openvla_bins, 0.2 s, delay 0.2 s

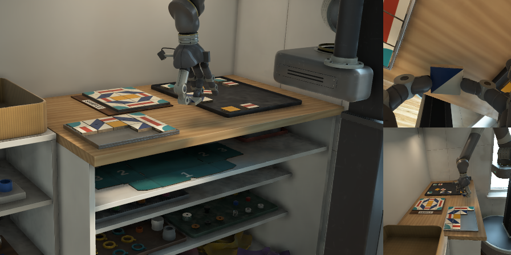R 1 -84 1681, 6 95 31, 44 -31 85, 41, tips 0 -35 159, 30 100 175, 0 30 160, -30 108 170. Base. Camera 498, 4 -95 -30

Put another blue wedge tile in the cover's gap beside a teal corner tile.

104 141 102 128 151 133 44 128 128 128 128 128 128 128 128 128 128 128 128 128 128 128
